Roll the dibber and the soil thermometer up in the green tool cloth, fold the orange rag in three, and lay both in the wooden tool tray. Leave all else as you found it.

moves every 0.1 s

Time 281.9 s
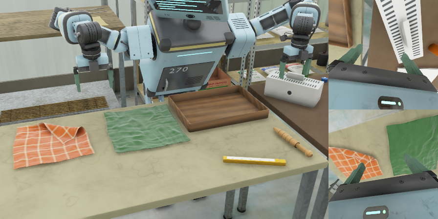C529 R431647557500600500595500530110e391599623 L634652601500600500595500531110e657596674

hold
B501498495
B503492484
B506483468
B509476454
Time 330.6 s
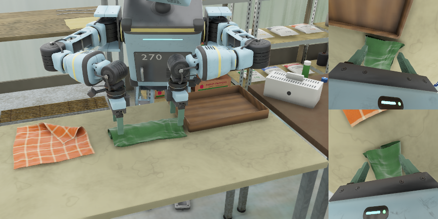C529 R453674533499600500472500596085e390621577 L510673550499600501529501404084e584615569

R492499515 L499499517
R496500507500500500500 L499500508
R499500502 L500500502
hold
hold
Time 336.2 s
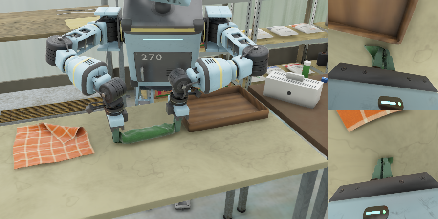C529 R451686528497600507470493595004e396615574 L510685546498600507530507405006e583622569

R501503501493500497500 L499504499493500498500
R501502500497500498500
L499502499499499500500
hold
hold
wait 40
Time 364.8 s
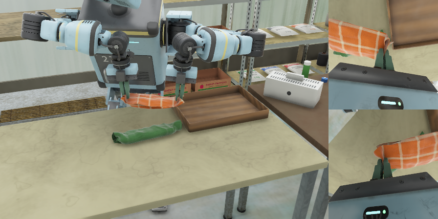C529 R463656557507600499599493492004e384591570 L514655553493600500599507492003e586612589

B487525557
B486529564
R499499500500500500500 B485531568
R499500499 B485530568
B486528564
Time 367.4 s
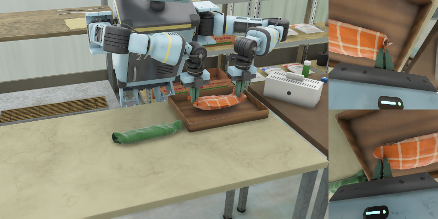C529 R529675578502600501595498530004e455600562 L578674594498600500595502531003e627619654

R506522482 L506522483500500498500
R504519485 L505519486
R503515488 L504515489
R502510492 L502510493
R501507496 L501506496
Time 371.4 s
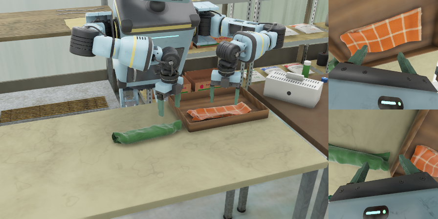C529 R499671554500600500562500579086e427600556 L556670572500600500596500472085e614617626

R453501474500473500500 L455501475500527501500e468500461
R454501474500473500500 L455501475500527501500
R454501475500472500500 L455501476499528500500
R454501475500472500500 L455501476499528500500
R454501475500473500500 L455500476499527500500
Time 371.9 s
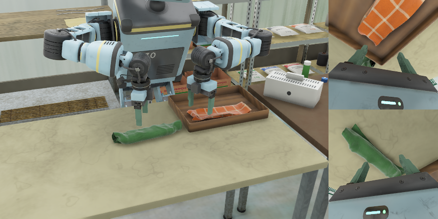C529 R473671541501600500514499599086e402603559 L531670559500600500569500427085e595617606

R454501475500473501500e465502512 L456501476499527500500
R456500476499474501500 L458501477500526500500e459498478
R460500478499476500500 L462501479500524500500e459497481
R470500483500481500500 L471500484499518500500
R481501489500488500500 L481500490499511501500
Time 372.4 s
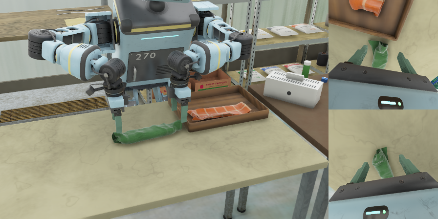C529 R452672530500600500473500596086e386605565 L511670548500600500533500406085e573617595

R492500495500494500500 L492500495500506501500
R498500499
L500500500
hold
L500501500
R502504497500499500500 L500504499499499500500
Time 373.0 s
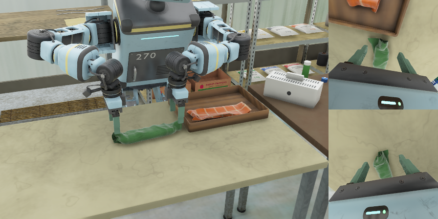C529 R451672529500600500470500595086e384606566 L510671547500600500530500405085e571617594

R504509494500498500500 L500509498500497500500
R504516492500497500500 L500516497500497500500
R504520491500497500500 L499520497500497500500
R503522494 L499522499
R501522498 L500522499
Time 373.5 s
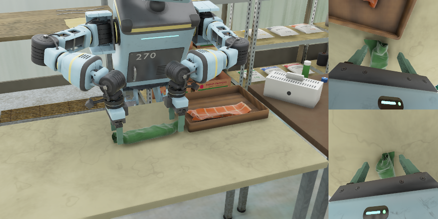C529 R453682525500600501466499594086e388610564 L510680546500600500534500406085e570622594

R500518500 L500518500
R500511500 L500512500
R500505501
R500502500
L500500500
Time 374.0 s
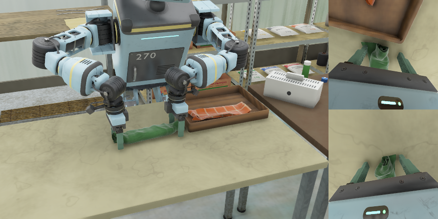C529 R453686525500600500466500594086e388613563 L510685546500600500534500406085e569626594

hold
R500500500500499500460 L500500500500500500460
R500501500500500500460 L500502500500500500460
R500503500500500500460 L500503500500500500460
R501503501500500500460 L499503500500500500460e498499499
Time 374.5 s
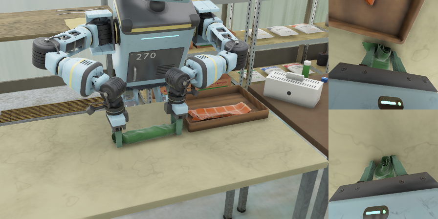C529 R453687525500600500465500594042e388613563 L510686546500600500534500406038e569626594

R502501501500500500460 L498501499500500500460e498496499
R501500500500500500490 L499500500500500500490
R501500500500500500490 L499500500500500500490
R500500500499500500482e500496500 L499501501500500500495
L500500500500500500495
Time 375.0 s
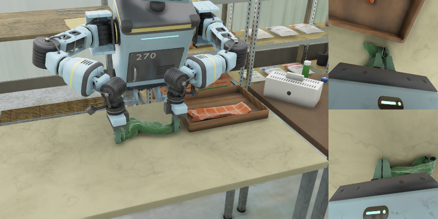C529 R453687526500600500465500594001e389613563 L509686546500600500534500406006e569625594

R500500500
hold
hold
L501501500500500500490
hold
R500500499500500500540
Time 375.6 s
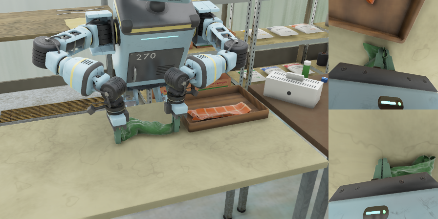C529 R453687526500600500465500594001e389612563 L509686546500600500534500406005e569625594

R499499499500500500540
R498498499500500500540
R497495499500500500540
R495492500500501500537
R495485501
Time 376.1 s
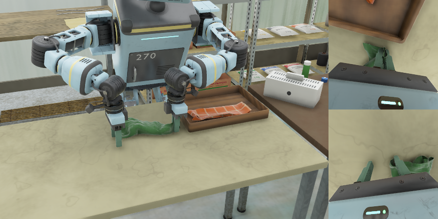C529 R452685525500600500466500594067e387612564 L509686546500600500534500406005e569625594

R495478503500502500500
R496474509501505500500
R497476517501509500500
R499483526500512500500e489489508
R500491534500515501500
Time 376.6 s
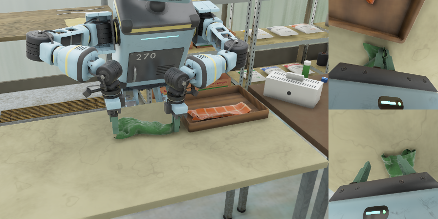C529 R450673533500600500478500598075e382607567 L509686546500600500534500406005e569625594

R501496538500516501500
R502498536501515500500
R502498527501512499500
R501499517500508500500
R500500508
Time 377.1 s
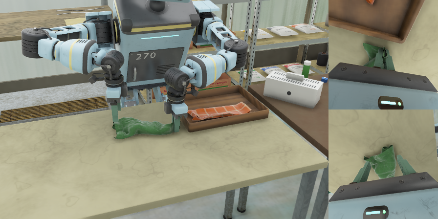C529 R451671549500600500503500600075e378606570 L509686546500600500534500406005e569625594

hold
R500501500501500500500
hold
hold
R499504501
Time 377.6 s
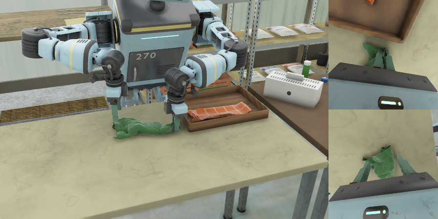C529 R451672550500600500503500600075e378606570 L509686546500600500534500406005e569625594

R497510502500501500500
R495517502e496504502
R494521502500501500500
R496522501
R498521501
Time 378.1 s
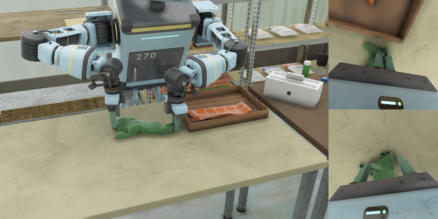C529 R449681551500600500505500600075e377609571 L509686546500600500534500406005e569625594

R500516500
R500511500
R500506500
hold
hold
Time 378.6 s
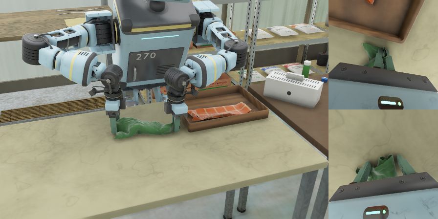C529 R449686551499600500505500600075e377612570 L509686546500600500534500406005e569625594

hold
R500502499500500499497
R500503499
R500503500500500500497
R500501500500500500497
hold
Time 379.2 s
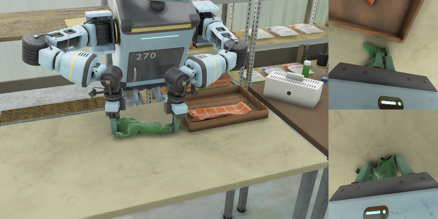C529 R449687551500600500505500600069e377612570 L509686546500600500534500406005e569625594

R500500500500500500497
hold
R500500500500500500497
hold
R500500500500500500497
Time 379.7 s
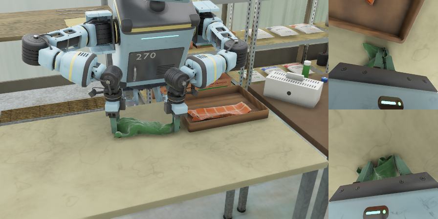C529 R449687551500600500505500600063e377612570 L509686546500600500534500406005e569625594

hold
R500500500500500500490
R500500501500500500490
R500500502500500500490
R500500502500500500490
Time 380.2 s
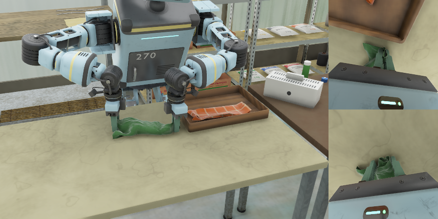C529 R449687551500600500505500600040e377612570 L509686546500600500534500406005e569625594

R501500502500500500490
R501499503500500500490
R501499503500500500490
R500500501500500500490
R500500500500500500490
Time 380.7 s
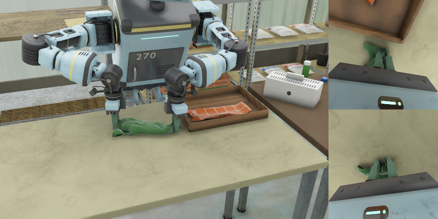C529 R449687552500600500505500600021e376612571 L509686546500600500534500406005e569625594

R500500500500500500490
R501500500500500500494
R501500499500500500495
L499500500
R501498499 L499498500
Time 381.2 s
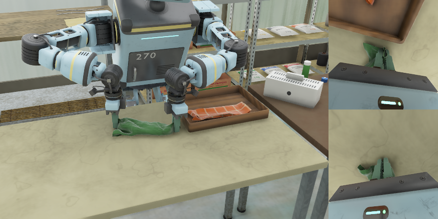C529 R449687552500600500505500600005e376612570 L510685546500600500535500406005e569625594

R501493500 L499494500500501500500
R501487500500499500490 L499489500500503500500
R501480500500498500500e499489502 L498483500499506501500e500496499
R500475499500497500500e498487503 L498478501499507501500e501489499
R501473495500495499500e499487503 L499476503500506500500
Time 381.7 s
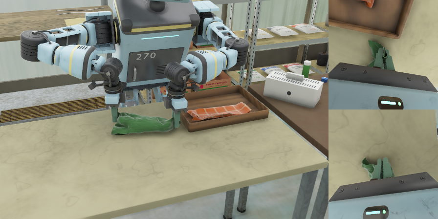C529 R449678552499600500502500600004e376608571 L509679546500600500528500404005e569622594

R501474490500492500500e500491501 L498475506500505500500
R501476484500490500500e504491499 L496476509
R501479479500488500500 L495476512500500501500
R502481477500487499500 L494477514500498501500
R502484478500488499500 L494480514500497501500
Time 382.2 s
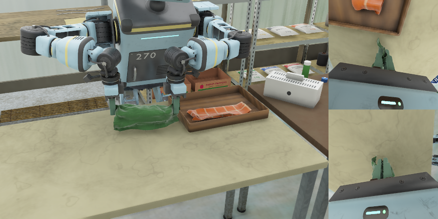C529 R448666543499600500483500599004e377604571 L509666551501600500526500404005e572615595

R502488483500491499500 L494485510
R503492489500494499500 L495489506500499501500
R502496495500496500500 L497494503
hold
hold
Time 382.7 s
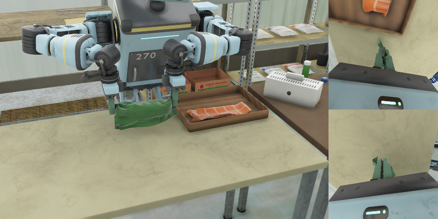C529 R448663538500600500474500597004e379603570 L508662554500600500529500404005e572613595

hold
hold
R502496502 L498497502
R503493505 L498493505
R507490511 L503490510
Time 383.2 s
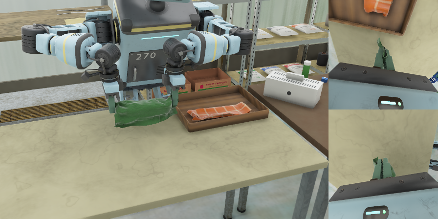C529 R448661539499600500474500597004e379602570 L508660555500600500529500404005e573612595

R514489517 L509489515
R523492524 L519492521
R531496529500500499500e519490491 L527496526500501501500e533497515
R536499532e525489489 L532498529e539497521
R538500534e530491487 L534499531500501501500
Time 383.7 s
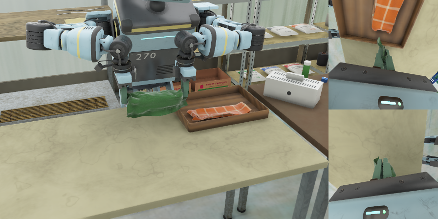C529 R461658551500600500474500597004e386598567 L520657567500600500528500404005e588611602

R538500534e533491487 L535500531
R538500534501500499500 L535500531500501500500
R538500534 L535500531500502500500
R538501533500500500500 L536501531
R538501533500501500500e544491492 L536500531
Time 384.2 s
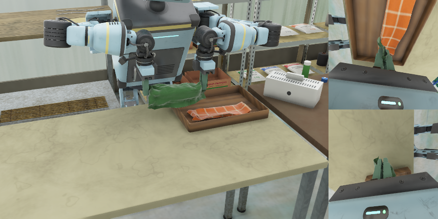C529 R481658569499600500475500597004e405594560 L540658584501600500527500404005e608612618

R538501534e546490495 L536500531
R538500534 L536500531
R538500533 L536500531500501500500
R538501533 L537501532
R537501532e547495506 L537501531500502500500e520500555
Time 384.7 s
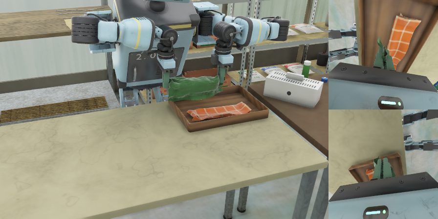C529 R501658586499600500476500597004e431590559 L560658601500600500526500404005e623614643

R535501532e546495509 L535500530
R531500528500501499500e540497510 L531500527
R524500521e529499508 L524500521
R516500513e519499506 L515500514
R507500506 L507499506
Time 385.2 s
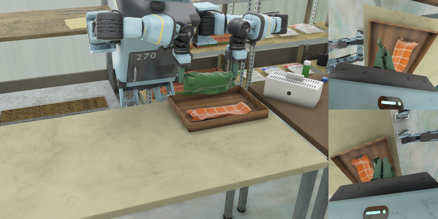C529 R516659599500600500477500597004e450588564 L574659614500600500525500403005e629614667

R502500502 L502500502
L500500500
hold
hold
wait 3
R500505501504499501500 L499505502504501501500
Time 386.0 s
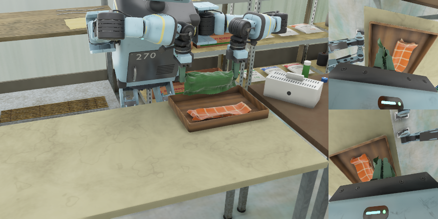C529 R517659600500600500477500597004e450588564 L575658614500600500525500403005e629614668

R499510503507499502500 L499511504507501502500
R498517505511500503500 L498517505511500503500
R498521506513500503500 L498521506513500503500
R500523503510499502500 L498523503510500502500
R501521498505498501500 L500522499505500502500
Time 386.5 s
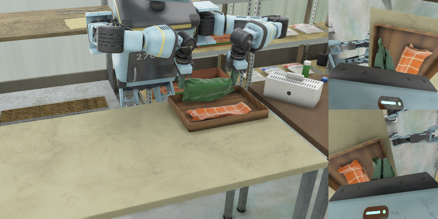C529 R516668602495598518477482595004e450600560 L574668616496598518525519405005e629618663

R504517491501498500500 L502518494501499501500
R506514485499498499500 L503514491498498500500
R506513483497497499500e503502500 L503512489495498499500
R506513483495497498500 L502512489494498499500
R507513485493497497500 L502512490493497498500
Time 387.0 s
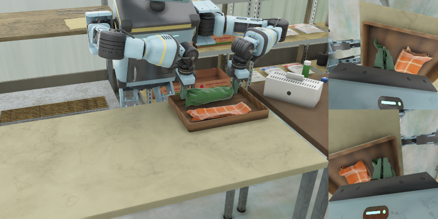C529 R518677594495599514472485595004e451604560 L576676611496599514528515405005e628621662

R506514487493497497500 L502513491493497498500
R505514490493498497500 L501513494493498498500
R504513494493499497500 L500512496493499499500
R502511498494499498500 L499509498494500499500
R501507500496499498500 L498506499495501499500
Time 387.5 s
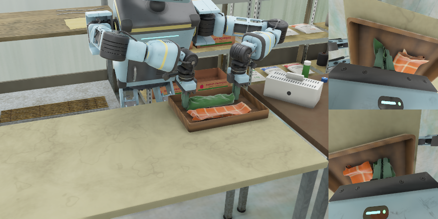C529 R520684589499600502469498595004e453605560 L577683609500600503532503405005e629623664

R501503500 L498504499
hold
hold
hold
R501500500500500500540 L499500500499500501540
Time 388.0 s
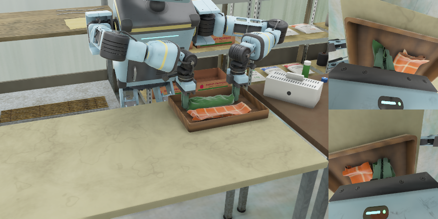C529 R520685589500600500469500595004e453605560 L577684609500600501531500405007e629623664

R501500500500500500540 L499499500499500501540
R500499501500500500537 L501498500500500500531
R498497501 L502496501
R497495500 L501495501
R498492500 L501492501
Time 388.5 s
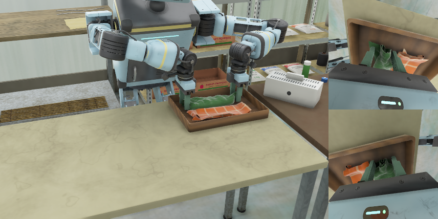C529 R519683590500600500469500595046e452605560 L577682609500600500531500405046e629623665

R498486500 L502485501
R497479500 L503478502
R497471500e493480502 L502470502e501488504
R496464501 L502464503e501485504
R496458503 L502459505
